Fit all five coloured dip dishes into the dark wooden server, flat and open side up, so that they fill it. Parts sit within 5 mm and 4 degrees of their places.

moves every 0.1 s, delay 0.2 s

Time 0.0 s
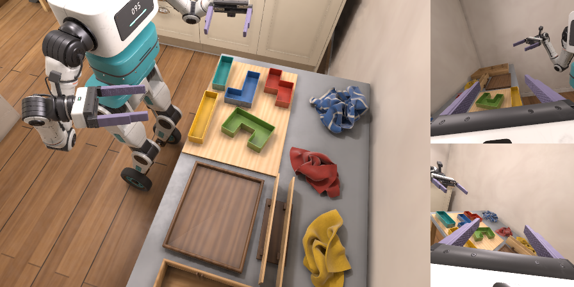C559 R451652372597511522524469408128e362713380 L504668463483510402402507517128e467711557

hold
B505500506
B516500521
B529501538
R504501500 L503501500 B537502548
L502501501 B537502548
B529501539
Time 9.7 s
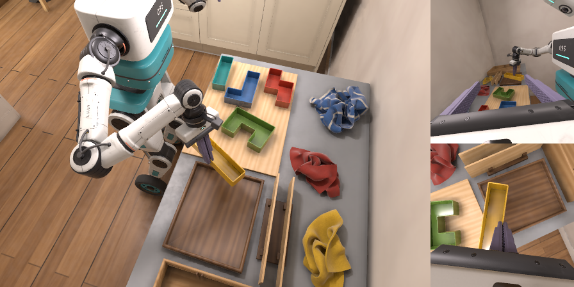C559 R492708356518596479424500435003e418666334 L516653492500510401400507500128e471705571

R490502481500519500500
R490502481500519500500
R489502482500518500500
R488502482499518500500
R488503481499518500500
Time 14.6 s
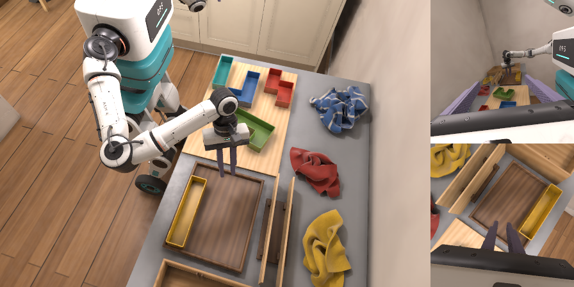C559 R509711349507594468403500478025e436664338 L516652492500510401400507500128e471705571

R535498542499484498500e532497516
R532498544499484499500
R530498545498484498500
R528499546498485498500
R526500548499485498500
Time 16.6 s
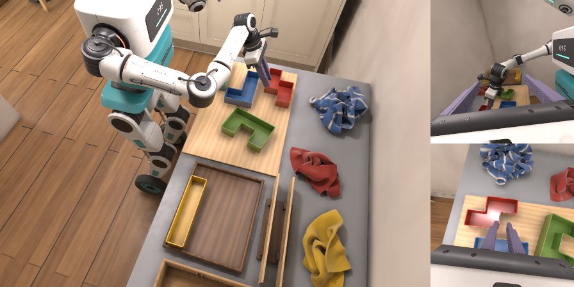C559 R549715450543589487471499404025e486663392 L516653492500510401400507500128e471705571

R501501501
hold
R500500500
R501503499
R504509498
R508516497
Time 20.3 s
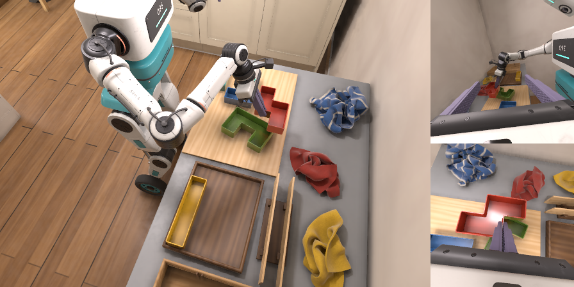C559 R539707401543589488473500404003e463660352 L516653492500510401400507500128e471705570

R475499450
R475499451
R475500451
R473501451
R473501452
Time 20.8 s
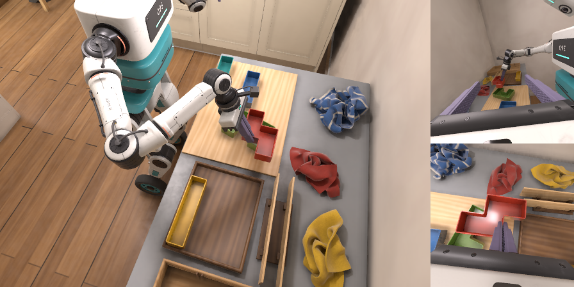C559 R526706374543589488472500404003e438658337 L516653492500510401400507500128e471705570

R472502453
R471503453499501500500
R471504453
R470506454500501500500
R470507455
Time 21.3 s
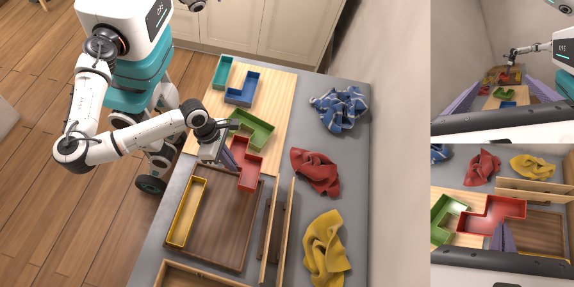C559 R511707347543589487472500404003e411653332 L516653492500510401400507500128e471705571

R470509457
R473511462
R478512470e480493505
R486512481e490499503
R493510490
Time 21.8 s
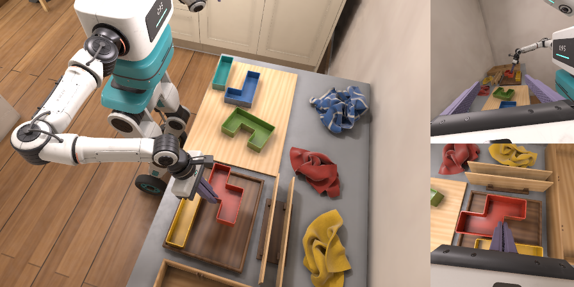C559 R496712323543589487471500404003e392645335 L516653492500510401400507500128e471705571

R497506496
hold
hold
hold
R501506501500500499500
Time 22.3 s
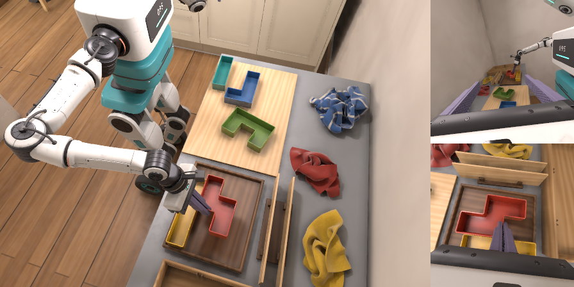C559 R492717317543589487471500404003e389644335 L516653492500510401400507500128e471705571

R501513501
R500517501501500499500
R500516501
R499515501
R499513500
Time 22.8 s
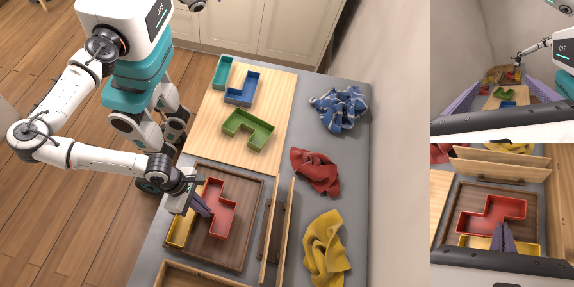C559 R492723318543589487471501404003e390645335 L516653492500510401400507500128e471705571

R499510500
R499507500
R499503500
R499501501
R500500501
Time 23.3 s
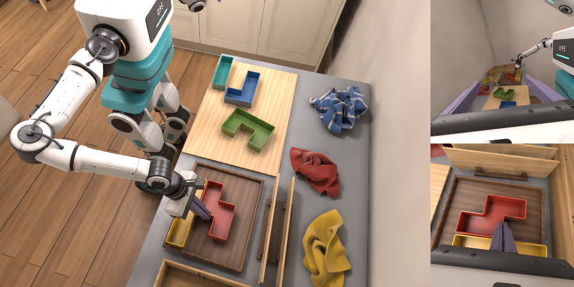C559 R491729318543589487471501404003e391645335 L516653492500510401400507500128e471705571

hold
hold
R500500500500500500522
hold
hold
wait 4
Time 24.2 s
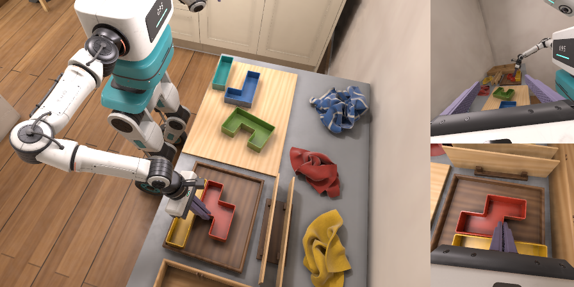C559 R491729318543589487471500404003e391646335 L516653492500510401400507500128e471705571

hold
R499495501
R496485501
R497476509
R500471522501499501500
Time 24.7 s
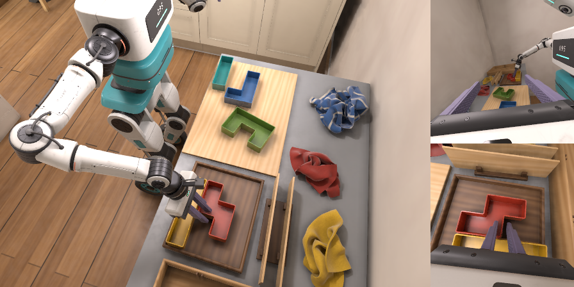C559 R491728318543589487471500404025e391645335 L516653492500510401400507500128e471705571

R505473535502499503500
R509481546502499503500
R511488552502499503500
R511491554502499503500
R511493554502499503500
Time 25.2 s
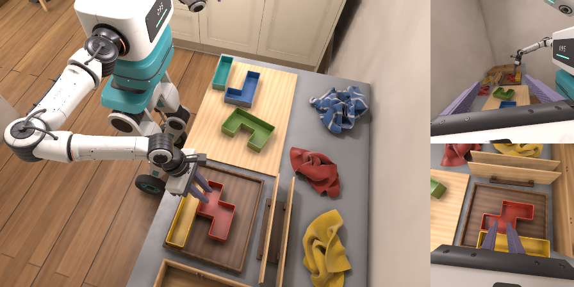C559 R492715332541591489472501404025e390644335 L516653492500510401400507500128e471705571

R510494555502499503500
R508495555501499503500
R507496555e544512498
R506497555500500502500
R505497555
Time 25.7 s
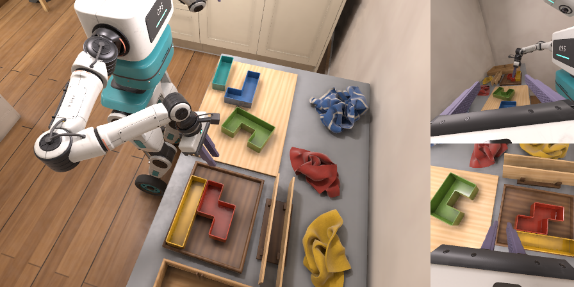C559 R497711362536593492473502404025e406652332 L516653492500510401400507500128e471705571

R504499555500499501500
R502498555500499501500
R501499555499499501500e561510521
R500500555e560507526
R499500556499499499500e559501532
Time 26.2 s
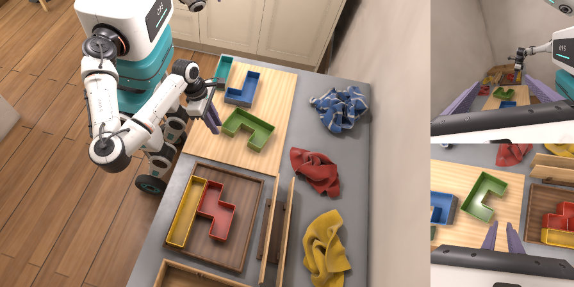C559 R499710392534594491474501403025e435659336 L516653492500510401400507500128e471705571

R498500556e557487536
R497501556500499499500e554475542
R496502555500499498500e549471548
R495503555500499498500e544474553
R494505554500499497500e538478557
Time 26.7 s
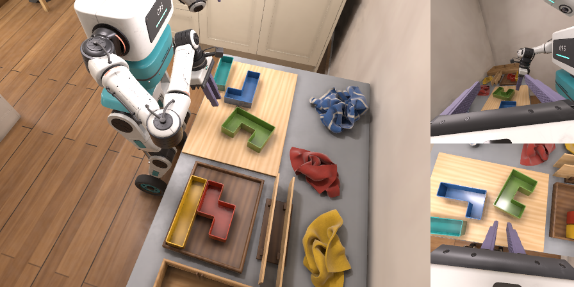C559 R498710423535593490475499403025e467655355 L516653492500510401400507500128e471705571

R495507550500499497500e529487554 Le500500499
R496508543501499497500e520498548
R498510532501499498500
R501510519
R501508508
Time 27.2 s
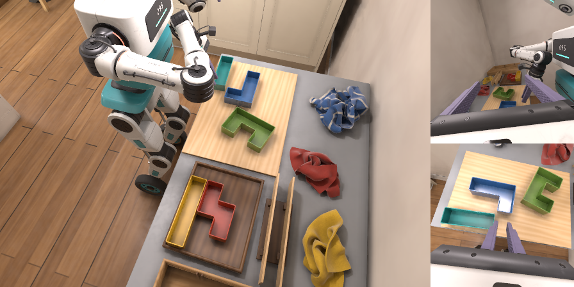C559 R495713450541591489476499403025e486646385 L516653492500510401400507500128e471705570

R501504503
R500501501501500499500
R500500500
hold
R502503499
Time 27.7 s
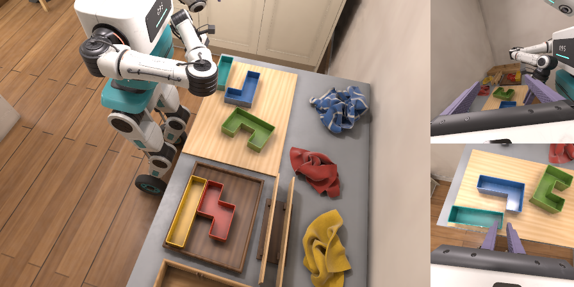C559 R495716456542590490477500403025e488648391 L516653492500510401400507500128e471705570

R504509499
R507515498
R509520497
R509520498
R508516498
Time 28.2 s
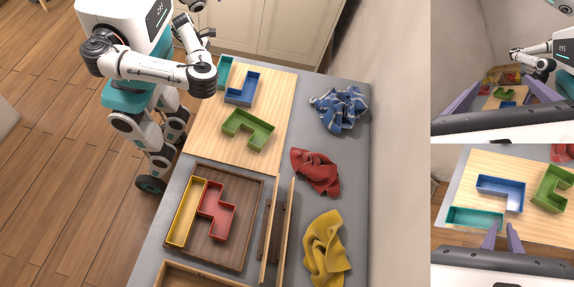C559 R497720455542590490477500403025e487650390 L516653492500510401400507500128e471705570

R506511498
R503506500
R501503500
hold
hold
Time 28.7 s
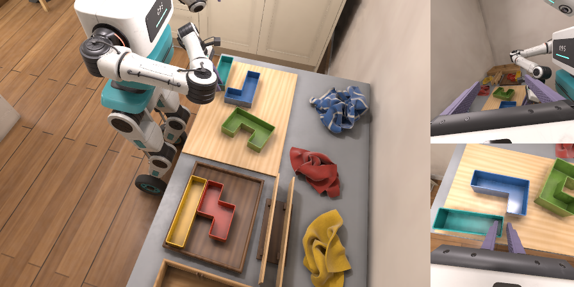C559 R501728454542590490477500403025e487654388 L516653492500510401400507500128e471705570

R500500500500500500475
hold
hold
hold
hold
hold
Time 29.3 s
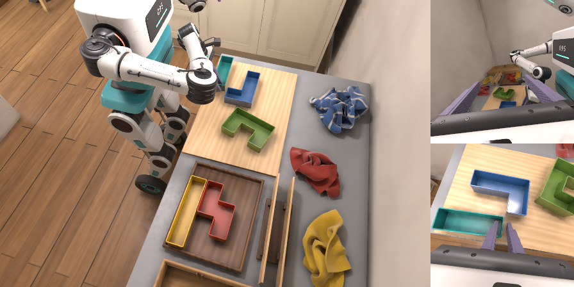C559 R501728454542590490477500403012e487654388 L516653492500510401400507500128e471705570

hold
hold
R500489500
R500478499
R503468491
R507463479
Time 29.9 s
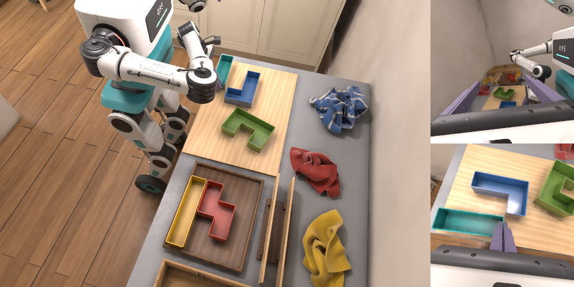C559 R501725454542590490477500403003e487654388 L516653492500510401400507500128e471705570

R511469464
R513479454500501500500e476484452
R514486449e470488451
R514489448e465493452
R513491447500501500500e461496455
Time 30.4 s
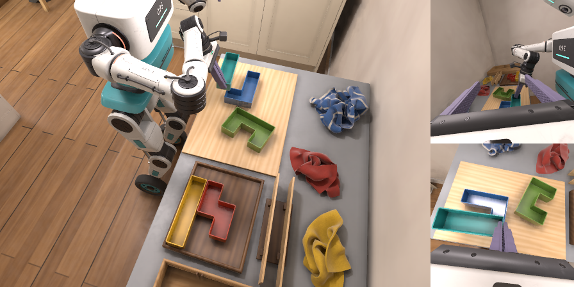C559 R506710437542590490476500403003e480644372 L516652492500510401400507500128e471705570

R513492446e458497459
R512494446500502499500e456501462
R510496446e456503468
R510497446e456502473
R509498446e457501478
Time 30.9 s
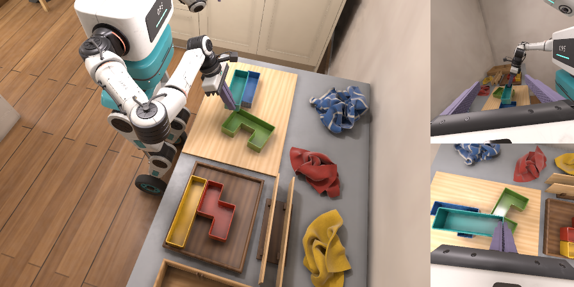C559 R513706408542590489475500403003e459642348 L516652492500510401400507500128e471705570

R508498446500501499500
R507498445500502499500
R506499445
R505500445
R504501445
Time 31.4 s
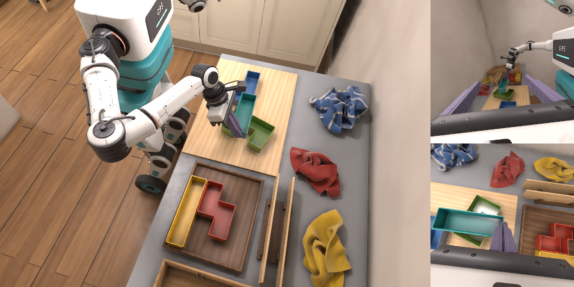C559 R518705378542590488473500404003e436644336 L516653492500510401400507500128e471705570

R503501445500501500500
R502502446
R502502446500501499500
R500504445e486499500
R498505445500501499500
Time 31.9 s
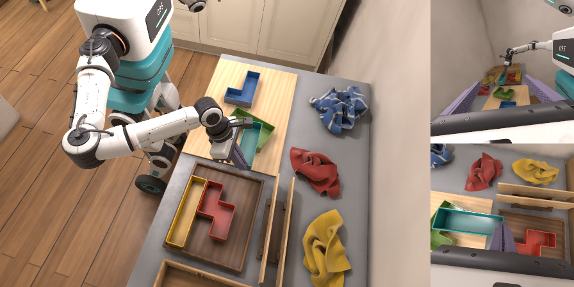C559 R520706348541590488473500404003e422646333 L516653492500510401400507500128e471705570

R498506446
R497509448500501500500
R497510454
R497511463
R498511477
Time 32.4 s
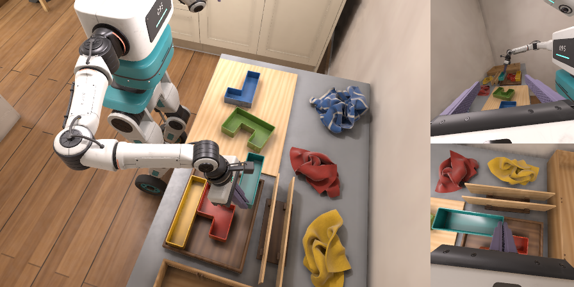C559 R520711318541590488472500404003e417647332 L516653492501510401400507500128e471705570

R499511488
R500508496
R500505499
R500502501
hold
